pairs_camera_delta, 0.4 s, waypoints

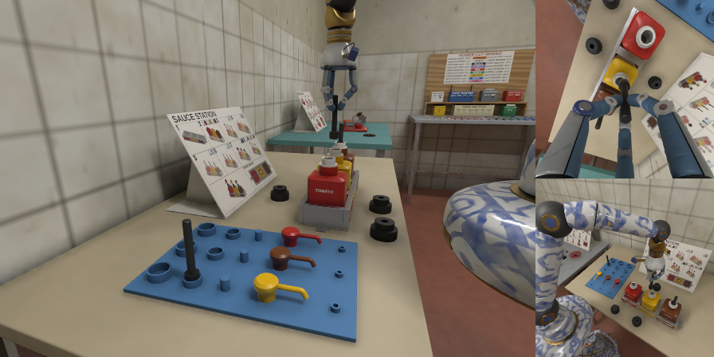R 179 -194 765, 1 96 28, -94 -9 34, 9, tips 0 -12 147, 11 6 147, -11 6 146. Base. Camera 314, -2 -96 -29

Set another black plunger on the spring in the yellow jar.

position x=+11 y=+10 z=+15 rotation rx=+0.3 ry=+0.1 rz=-0.1 grip=-9 thumb thumb_x=+0 thumb_y=+8 thumb_z=-4 index index_x=-11 index_y=-6 index_z=-6 middle middle_x=+10 middle_y=-6 middle_z=-6 | base forward=+0 left=+0 turn_left=+0.0
